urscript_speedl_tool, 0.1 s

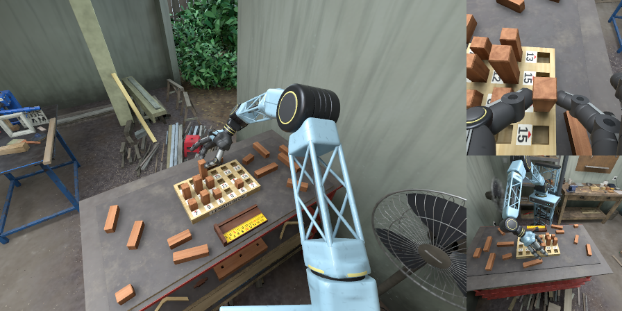R -135 673 741, -61 71 -35, -52 -2 86, 25, tips 0 -25 175, 30 95 176, 0 23 177, -30 94 176. Base. Camera 823, 0 65 76, 100 0 0

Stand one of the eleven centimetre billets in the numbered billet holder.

speedl(in_tool([-0.021, 0.002, 0.020, 0.00, 0.00, 0.00]), a=5)
rq_move(238)
set_thumb([0.000, 0.000, 0.000])
set_index([0.000, 0.000, 0.000])
set_middle([0.000, 0.000, 0.000])
set_ring([0.000, 0.000, 0.000])
set_base([0.000, 0.000, 0.00])
